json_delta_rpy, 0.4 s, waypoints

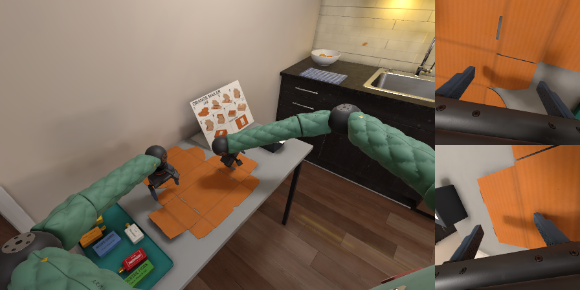R 893 -103 43, 23 -55 -80, -30 74 -60, 88. L 860 289 44, 1 -3 -100, -38 92 -3, 109. Base. Camera 130 330 816, 73 -31 -61, -41 -91 -4

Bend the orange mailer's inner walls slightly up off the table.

{"right": {"position": {"x": 2.0, "y": -7.4, "z": 7.0}, "rotation": {"roll": 1.3, "pitch": 1.4, "yaw": 0.3}, "grip": 0.97}, "left": {"position": {"x": 1.1, "y": -1.0, "z": -0.4}, "rotation": {"roll": 0.1, "pitch": 0.0, "yaw": 0.0}}, "base": {"forward": 0.1, "left": 0.0, "turn_left": 0.0}}
